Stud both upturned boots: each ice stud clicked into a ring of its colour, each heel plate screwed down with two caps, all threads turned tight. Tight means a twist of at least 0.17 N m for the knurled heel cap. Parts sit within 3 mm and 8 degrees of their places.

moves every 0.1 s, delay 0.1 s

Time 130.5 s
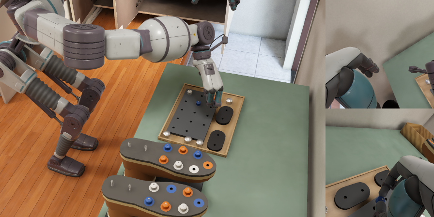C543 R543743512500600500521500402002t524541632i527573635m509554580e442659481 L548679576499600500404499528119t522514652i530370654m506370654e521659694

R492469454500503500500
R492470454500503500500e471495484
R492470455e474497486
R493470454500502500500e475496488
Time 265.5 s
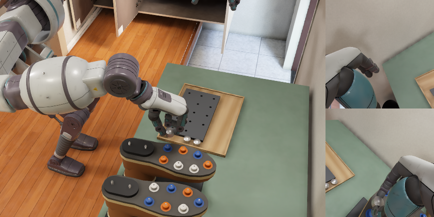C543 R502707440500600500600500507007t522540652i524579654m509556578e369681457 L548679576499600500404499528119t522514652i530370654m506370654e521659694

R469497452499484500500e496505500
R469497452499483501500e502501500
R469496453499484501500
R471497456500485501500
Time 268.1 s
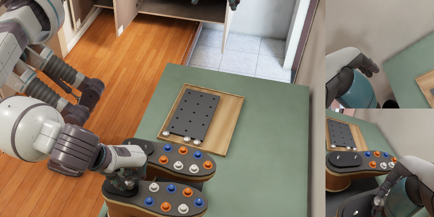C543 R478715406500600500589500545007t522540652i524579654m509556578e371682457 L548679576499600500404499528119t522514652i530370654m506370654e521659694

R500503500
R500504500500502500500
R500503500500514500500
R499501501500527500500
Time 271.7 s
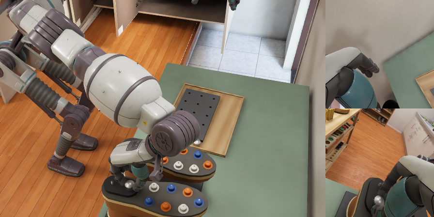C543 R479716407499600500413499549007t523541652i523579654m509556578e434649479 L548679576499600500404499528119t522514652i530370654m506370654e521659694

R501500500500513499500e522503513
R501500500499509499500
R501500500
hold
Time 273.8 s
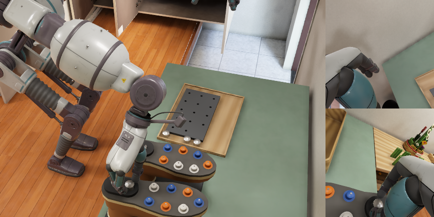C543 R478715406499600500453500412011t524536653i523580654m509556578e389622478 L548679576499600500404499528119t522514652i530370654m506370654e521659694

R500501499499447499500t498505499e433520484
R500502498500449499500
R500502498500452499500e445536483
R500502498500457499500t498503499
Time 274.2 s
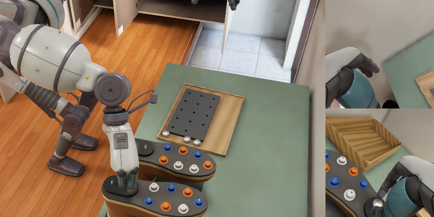C543 R478714406499600500526500403010t524538653i523580654m509556578e364633472 L548678576499600500404499528119t522514652i530370654m506370654e521659694

R501502499499461499500
R501503498500463499500
R501502498500464499500
R500502498500464499500
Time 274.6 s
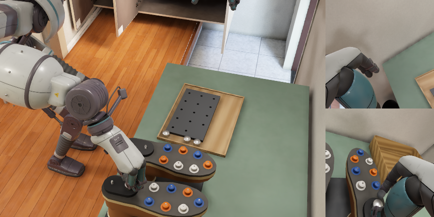C543 R478714406500600500574500432010t523538652i523580654m509556578e352651466 L548679576499600500404499528119t522514652i530370654m506370654e521659694

R501503498500466500500
R501503498500470500500
R501503499500474500500
R501502499501475500500t498504498
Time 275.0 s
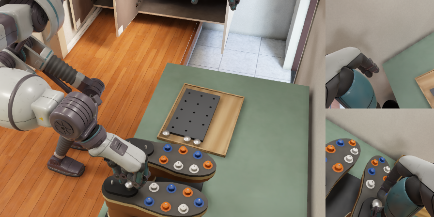C543 R478714406500600499596500472010t523537652i523580654m509556578e352669461 L548678576499600500404499528119t522514652i530370654m506370654e521659694

R501503499501475500500
R501503499500474500500
R501503499500473500500
R501503500500473500500
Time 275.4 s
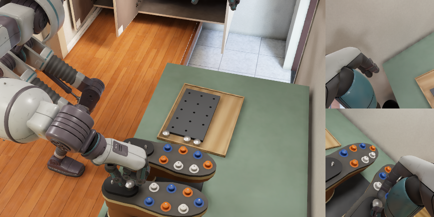C543 R478714406500600500600500509009t523538651i523580654m509556578e360667460 L548678576499600500404499528119t522514652i530370654m506370654e521659694

R501503500500472500500t499503500
R501503500500470500500
R501503500501469500500
R502503500501468501500t499502500
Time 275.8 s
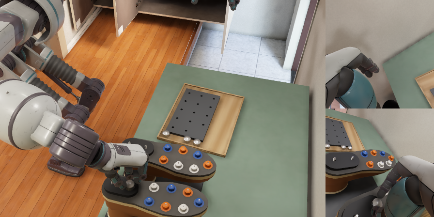C543 R478714406500600499587500549009t523539652i523580654m509556578e374661460 L548678576499600500404499528119t522514652i530370654m506370654e521659694

R502504500500466501500t499501500
R502504501500463501500
R502504502500462501500t497496502i499502501m500498515
R502505502500463501500t498495501i500499501
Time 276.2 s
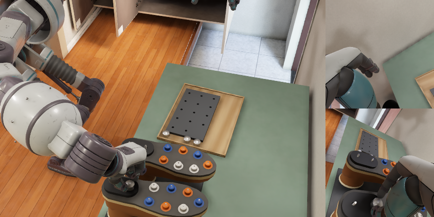C543 R478714407500600500553500585009t523539652i523580654m509556578e396659462 L548678576499600500404499528119t522514652i530370654m506370654e521659694

R501505501500466501500t498496501i500498501
R501503501500479501500t500499500i501496500
R500502501500492501500i501495500
Ri501495500
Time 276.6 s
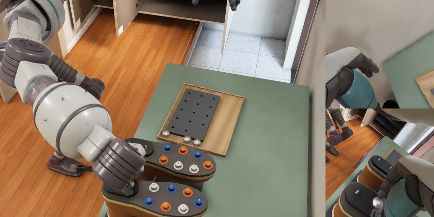C543 R479716407501600500517500598012t521534653i524579655m509554593e410662464 L549679576499600500404499528119t522514652i530370654m506370654e521659694

R499500500i500495500
Rt500503499i500498499
Rt501509498i501493497m500500497
R500500500500502500500t501514497i502488496m500499496
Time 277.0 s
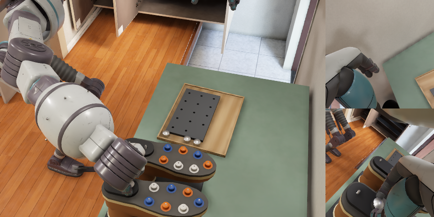C543 R479716407500600500517500599011t521534653i524576655m509554593e410662465 L548679576499600500404499528119t522514652i530370654m506370654e521659694

R500500500500513500500t501514497i502487496
R500500499500527500500m500500496
R499500499501538500500m500500496e439506487
R500500499501545499500m500500496e427519484
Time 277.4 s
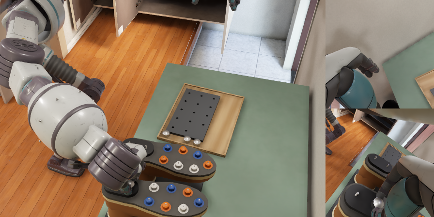C543 R479716407499600499542501591008t520536653i524575654m509554588e396661461 L548679576499600500404499528119t522514652i530370654m506370654e521659694

R500500498500547498500t504513497m500500496
R500499498500546498500
R499500498500545498500m500500496
R500500498500544498500
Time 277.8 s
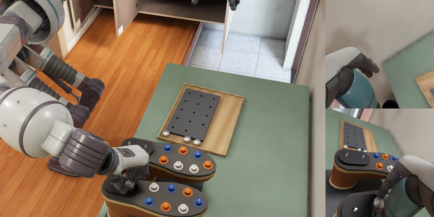C543 R479716406498600500589501545008t520536653i524575654m509554583e368671458 L548679576499600500404499528119t522514652i530370654m506370654e521659694

R500500499500543498500m500501497
R500499499500541498500
R500499499500540499500
R500499499499540500500m500501498
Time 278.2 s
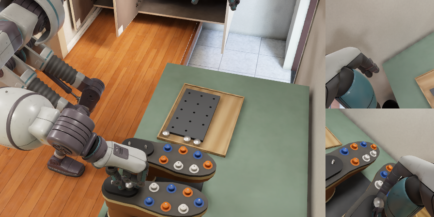C543 R478716406500600501599500486008t520536653i524575654m509555580e355685459 L548679576499600500404499528119t522514652i530370654m506370654e521659694

R500499500499541500500
R499499500499542499500
R499499500500543500500
R499499500500545500500
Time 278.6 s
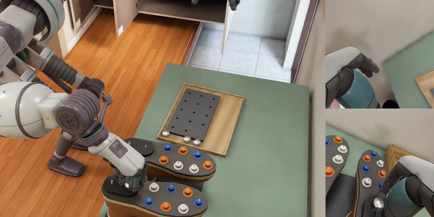C543 R478716406501600500573500432009t520536653i524575654m509555578e353688459 L548679576499600500404499528119t522514652i530370654m506370654e521659694

R500499500500547501500
R500499500500548501500e526455500
R499499500500550501500
R499499501500552501500e546449504
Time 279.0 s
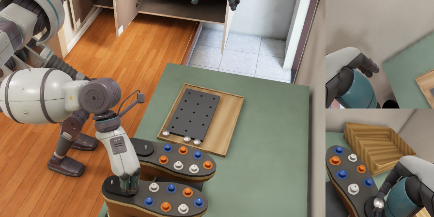C543 R478716406502600501514500401009t520536653i524574654m509555578e362672459 L548679576499600500404499528119t522514652i530370654m506370654e521659694

R500499501500553502500
R500499501501553502500
R500500501501553502500t505514497
R500500502501553502500e565466517
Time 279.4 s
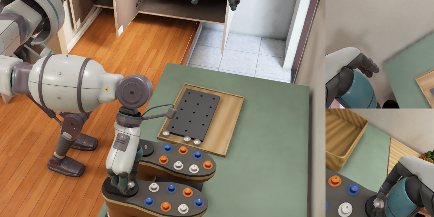C543 R477716406502600500441501419009t520536653i524574654m509555578e385655462 L548679576499600500404499528119t522514652i530370654m506370654e521659694

R501500502502552502500e569460525
R501500502502553502500e571465530
R501500502501553501500e567481527
R502500501501553501500t505515496i501490497
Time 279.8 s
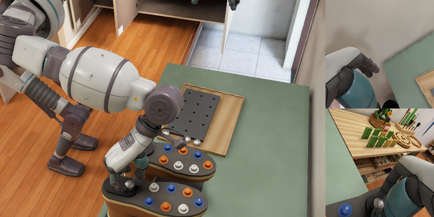C543 R477716407501600499402500482009t520535653i524574654m509555578e411643472 L548679576499600500404499528119t522514652i530370654m506370654e521659694

R502500501501547501500e545518510
R501500501502538500500e538512512
R501500501501529500500e535505515
R501500501501516500500
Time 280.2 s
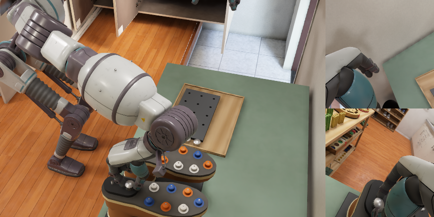C543 R477716407500600499410500543009t520536653i524574654m509555578e428647476 L548679576499600500404499528119t522514652i530370654m506370654e521659694

Re510501505
R500499500501501499500
hold
hold
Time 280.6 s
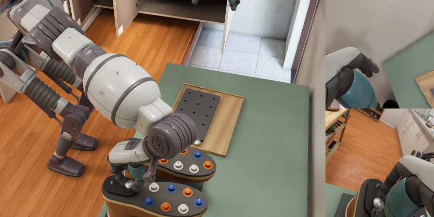C543 R478716407499600500414500552009t521536653i524574654m509555578e430648478 L548679576499600500404499528119t522514652i530370654m506370654e521659694

Rt503510498i501493498
Rt501503499i500498499
R500498500t500499500i500501500
R500498500500498500500
R500498500500486500500t500499500
R500498500500472499500i500501500
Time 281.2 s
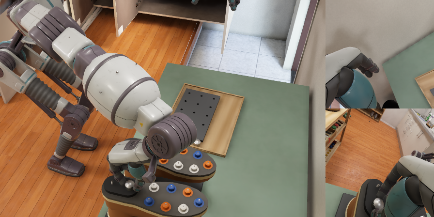C543 R477716407499600500411499545012t520534653i524576655m509555578e430646478 L548679576499600500404499528119t522514652i530370654m506370654e521659694

R500498500500459499500t500497500i499503500
R500498500499452500500t500495500i499504500
R500498499499448500500t500496500e465459508
R499498499499447500500t501499500i500504500m500499505
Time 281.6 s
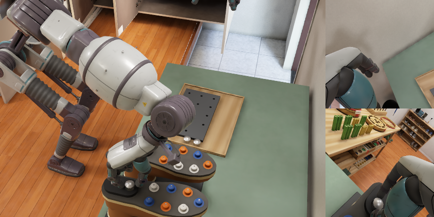C543 R477715407500600501402500480018t520530653i523580655m509555578e419631481 L548679576499600500404499528119t522514652i530370654m506370654e521659694

R499498499499447500500t501502500i500503500m500499507e441480492
R500499499499447499500m500501509
R501500498499447499500m500500508
R501500499499448499500t500501500m500500506
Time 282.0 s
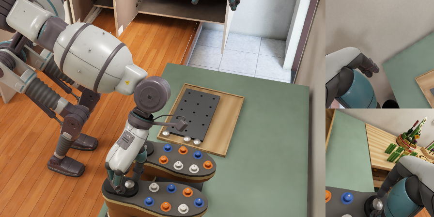C543 R477715406499600500444499417018t521531653i523583655m509555588e394624478 L548679576499600500404499528119t522514652i530370654m506370654e521659694

R501500500500448499500m500499505
R501500500500448499500e432522484
R501501499500450498500
R501501499500452498500e445536485
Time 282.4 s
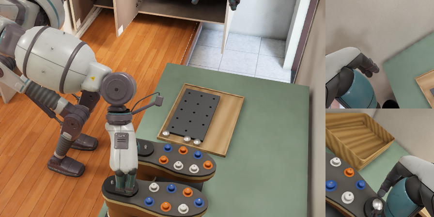C543 R478714406499600500515500401017t521532653i523583655m509554592e368632472 L548678576499600500404499528119t522514652i530370654m506370654e521659694

R501502499500456499500
R501501500500460499500
R501501500501462499500
R501501499501463499500
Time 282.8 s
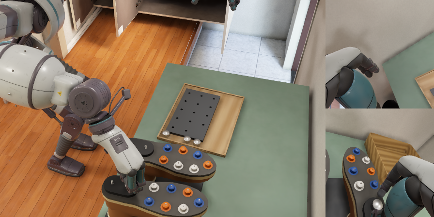C543 R478714406499600499569500428017t521532653i523583655m509554592e353649466 L548679576499600500404499528119t522514652i530370654m506370654e521659694

R501501498501464499500
R501501499501465499500
R500501500501469500500
R500501500500473500500
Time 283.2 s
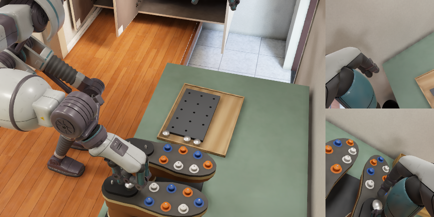C543 R479715406500600500595500470017t521532653i523583655m509554592e352669461 L548679576499600500404499528119t522514652i530370654m506370654e521659694

R500501500500475500500
R499501500501476500500
R499500500501476501500
R500501501500474501500
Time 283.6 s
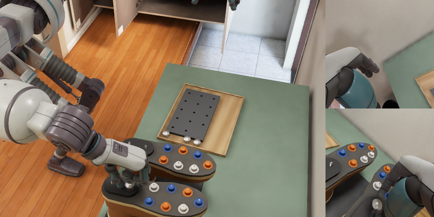C543 R478715406500600500600500506017t521532653i523583655m509554592e358669460 L548679576499600500404499528119t522514652i530370654m506370654e521659694

R501500501500473500500
R501501500500473500500
R500501500500472500500
R500501501500470501500
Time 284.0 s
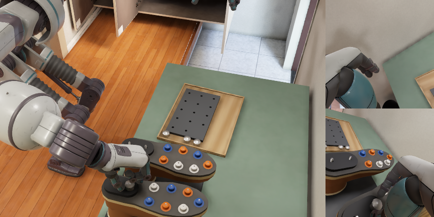C543 R479715406500600500589500545017t521532653i523583655m509554592e370663460 L548679576499600500404499528119t522514652i530370654m506370654e521659694

R500501501500469501500
R501501501500467501500
R500502501500464501500
R500502501499462501500t500501500i500499500
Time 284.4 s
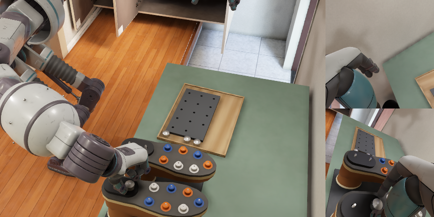C543 R479715407501600500558499582017t521532653i523583655m509554592e390660461 L548679576499600500404499528119t522514652i530370654m506370654e521659694

R500501501499462501500t500505500i500496500
R499501501499465502500i500495500
R499502501500477502500t500501500i500495500
R499501500500490502500t500499500i501495500
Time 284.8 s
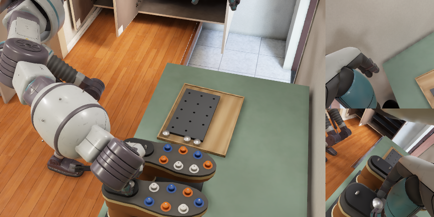C543 R479716407501600501514499599013t521534654i523579655m509554592e410662465 L548679576499600500404499528119t522514652i530370654m506370654e521659694

Ri501495500
Ri500495500
R499500500t500502500i500499500
Rt501507499i501495499m499500499
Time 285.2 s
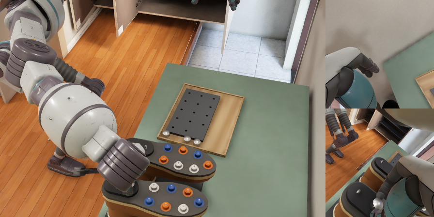C543 R479716407500600501512499599012t521533654i524575655m509554592e412662465 L548679576499600500404499528119t522514652i530370654m506370654e521659694

R500500499499501500500t501512497i502491497m500500496
R500500499500512500500t501516496i502486495
R500500499500525500500t501514496m500500496
R499500498500537500500t501515496i502486495m500500496e442499487
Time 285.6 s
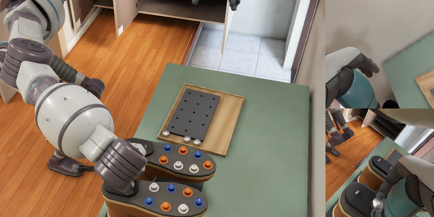C543 R479716407499600500529500596009t521535653i524574655m509554589e405661463 L548679576499600500404499528119t522514652i530370654m506370654e521659694

R499500498500545500500i502486496m500500496e426511485
R499500498501548499500m500500496e423521486
R499500498500548498500t503515497m500500496
R499500498500546498500
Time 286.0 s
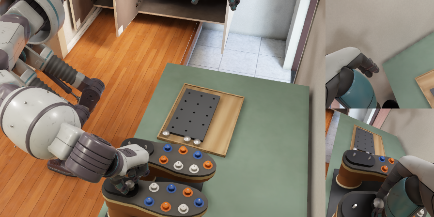C543 R479716407498600500582501557008t520536653i524575655m509554584e376667459 L548679576499600500404499528119t522514652i530370654m506370654e521659694

R499500499500544498500t504514497m500500496
R500500499499542499500
R500500499499541499500
R500500499499541499500m500501498
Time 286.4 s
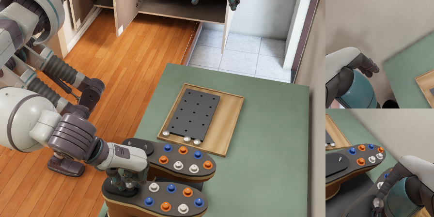C543 R479716406499600501600501499008t521536653i524575655m509554580e358680459 L548679576499600500404499528119t522514652i530370654m506370654e521659694

R499500500500542499500
R499500500500542499500
R499500500499542500500
R499500500499543500500
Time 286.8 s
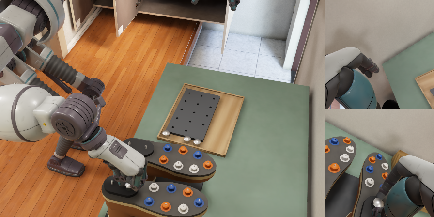C543 R478716406500600501582500443009t521536653i524575655m509555578e353689459 L548679576499600500404499528119t522514652i530370654m506370654e521659694

R500500500499544501500
R499500501500546501500
R499500501500548501500e523460499
R500500501500550501500
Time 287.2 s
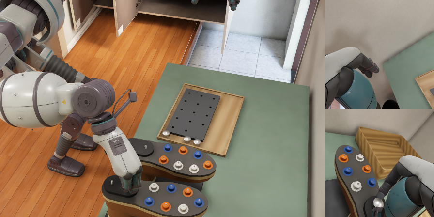C543 R478716406501600501529500404009t521536653i524575655m509555578e358679459 L548679576499600500404499528119t522514652i530370654m506370654e521659694

R500500501500552501500
R499500501500554502500
R500500501500554502500e559456509
R500500501500554502500
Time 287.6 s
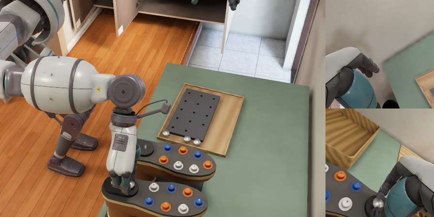C543 R477716406501600500455501411009t521536653i524575655m509555578e377659461 L548679576499600500404499528119t522514652i530370654m506370654e521659694

R501501502501554502500e564464517
R501501502501554502500e569459524
R500501502501554501500e571461529
R501501502501554501500e569476529
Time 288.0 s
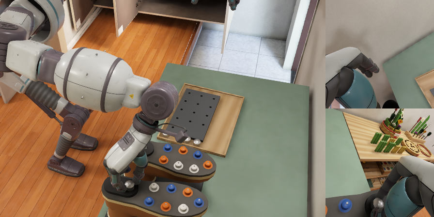C543 R477716407501600500405500468009t521535654i524574655m509555578e403644469 L548678576499600500404499528119t522514652i530370654m506370654e521659694

R502500501501554501500
R502500501501551501500e547520510
R501501500501541500500e537515511
R500501501501531500500e535506515
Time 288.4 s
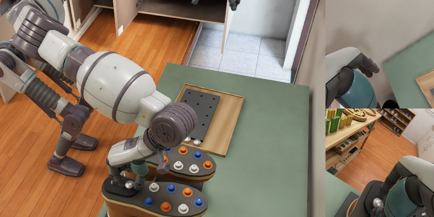C543 R477716407500600499407500538009t520535653i524574655m509555578e424647475 L548679576499600500404499528119t522514652i530370654m506370654e521659694

R501500501501521500500e529503515
R501500500500511500500
R501500499
hold
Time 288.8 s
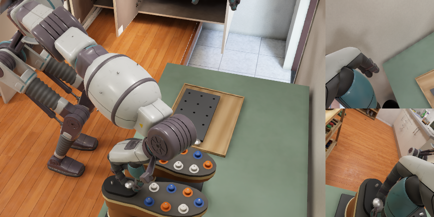C543 R478716407499600500417499555009t522535654i524574655m509555578e432648478 L548679576499600500404499528119t522514652i530370654m506370654e521659694

hold
Rt501509498i501493498
R500499500t500501500i500499500
Rt500499500i500501500
R500500500500497499500t500499500
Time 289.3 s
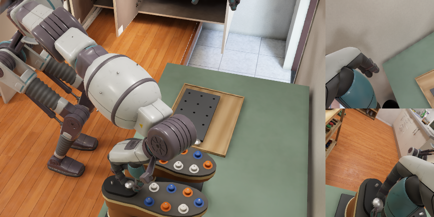C543 R478716407499600500417499555011t521534654i524576655m509555578e432648478 L548679576499600500404499528119t522514652i530370654m506370654e521659694

R500499500500486499500t500499500i500500499
R499499500500472500500t500499500i500501500e492473508
R499499500500459500500t500495500i499504500
R499498499499450500500i499509500m500499506
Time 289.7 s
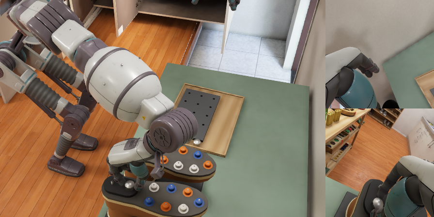C543 R477716407500600501402500522014t521532654i523577655m509555578e428638481 L548679576499600500404499528119t522514652i530370654m506370654e521659694

R499497499499446500500t500498499i499509499m500499505e466455510
R499497499499446500500t500501500i499504500m500499509
R500498499499447500500t500503500m500500505e443475495
R500499499499447499500t500502500i500499500m500500508
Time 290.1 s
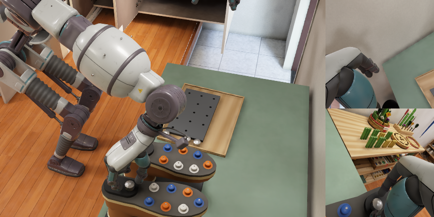C543 R477715407499600501415499447019t521531654i522585655m509554587e411623483 L548679576499600500404499528119t522514652i530370654m506370654e521659694

R500500498499447499500i500499500
R501499499499447499500m500500503
R501500500499446499500m500500502
R501500500500446498500e430517484
